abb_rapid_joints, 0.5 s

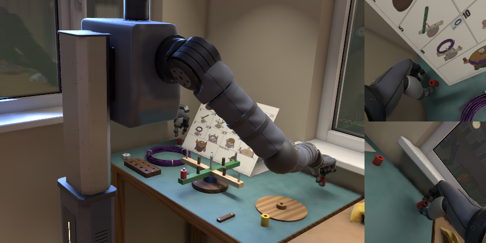R joints 35 30 -48 65 8 -24 36, 699 -259 58, 38 -7 -92, 91 20 36, 8, tips 15 30 124, 16 61 125, 7 44 64, -10 41 57, -21 41 51. L joints 26 40 -24 70 28 -51 16, 608 451 59, -2 14 -99, -99 -14 0, 19, tips 15 -23 125, 15 -71 126, 6 -43 75, -10 -40 66, -21 -39 59. Torso joints 778. Base. Camera -588 -953 658, 63 73 -28, 76 -64 4
T_ROB_R: MoveAbsJ [35.3,30.3,-48.1,64.6,7.6,-24.1,36.2], vmax, fine, tool0;
T_ROB_R: g_MoveTo 7.6;
T_ROB_R: Set_thumb [15.5,29.7,124.3];
T_ROB_R: Set_index [16.1,60.7,125.1];
T_ROB_R: Set_middle [6.8,43.9,63.6];
T_ROB_R: Set_ring [-9.6,40.8,57.2];
T_ROB_R: Set_little [-21.4,40.9,51.4];
T_ROB_L: MoveAbsJ [25.5,40.1,-23.6,70.1,27.6,-50.9,16.0], vmax, fine, tool0;
T_ROB_L: g_MoveTo 18.8;
T_ROB_L: Set_thumb [15.3,-23.1,124.7];
T_ROB_L: Set_index [15.4,-70.6,125.6];
T_ROB_L: Set_middle [5.9,-43.2,74.7];
T_ROB_L: Set_ring [-9.8,-40.0,66.1];
T_ROB_L: Set_little [-21.2,-39.3,59.5];
Set_torso [778.0];
Set_base [0.0,0.0,0.0];

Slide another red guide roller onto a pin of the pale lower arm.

T_ROB_R: MoveAbsJ [22.2,38.3,-44.9,97.7,-0.6,-42.0,43.2], vmax, fine, tool0;
T_ROB_R: g_MoveTo 0.0;
T_ROB_R: Set_thumb [16.3,40.4,121.7];
T_ROB_R: Set_index [16.8,50.7,122.4];
T_ROB_R: Set_middle [6.8,45.4,62.3];
T_ROB_R: Set_ring [-10.4,41.5,56.6];
T_ROB_R: Set_little [-21.4,41.9,51.2];
T_ROB_L: MoveAbsJ [25.5,40.1,-23.6,70.2,27.5,-50.9,16.0], vmax, fine, tool0;
T_ROB_L: Set_thumb [15.5,-23.0,124.7];
T_ROB_L: Set_index [15.2,-70.4,125.3];
T_ROB_L: Set_middle [5.8,-43.1,74.7];
T_ROB_L: Set_ring [-9.8,-40.0,65.4];
T_ROB_L: Set_little [-20.9,-39.3,59.5];
